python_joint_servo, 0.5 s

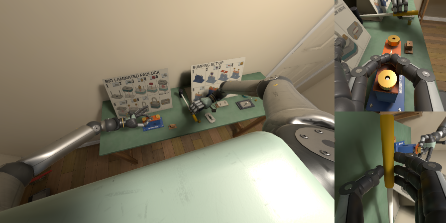R joints 64 51 -115 55 -34 78 17, 464 -305 924, -16 91 -37, 6 38 92, 12, tips 0 -18 144, 23 13 146, 0 12 145, -23 11 146. L joints 40 43 -78 88 -20 29 123, 483 -2 953, 7 -96 -29, -100 -7 -3, 0, tips 0 8 144, 23 -78 145, 0 -6 146, -23 -84 143. Torso joints 888. Base. Head -16 58. Camera 122 -20 1599, 50 -15 -85, -28 -96 0
right.servo_j([1.116, 0.883, -2.002, 0.958, -0.588, 1.354, 0.302])
right.gripper.move(0.012)
right.move_thumb(0.000, -0.018, 0.144)
right.move_index(0.023, 0.013, 0.146)
right.move_middle(0.000, 0.012, 0.145)
right.move_ring(-0.023, 0.011, 0.146)
left.servo_j([0.705, 0.750, -1.367, 1.540, -0.355, 0.505, 2.151])
left.gripper.move(0.000)
left.move_thumb(0.000, 0.008, 0.144)
left.move_index(0.023, -0.078, 0.145)
left.move_middle(0.000, -0.006, 0.146)
left.move_ring(-0.023, -0.084, 0.143)
torso.move(0.888)
base.move(0.000, 0.000, 0.000)
head.move(-0.286, 1.021)

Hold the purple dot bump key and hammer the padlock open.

right.servo_j([1.242, 1.001, -1.972, 1.344, -0.686, 0.732, 0.358])
right.gripper.move(0.000)
right.move_thumb(0.000, 0.002, 0.136)
right.move_index(0.023, 0.001, 0.141)
right.move_middle(0.000, 0.003, 0.142)
right.move_ring(-0.023, 0.005, 0.144)
left.servo_j([0.705, 0.749, -1.367, 1.539, -0.355, 0.505, 2.151])
left.move_thumb(0.000, -0.006, 0.137)
left.move_index(0.023, -0.077, 0.145)
left.move_middle(0.000, 0.016, 0.135)
left.move_ring(-0.023, -0.088, 0.141)
head.move(-0.284, 1.019)
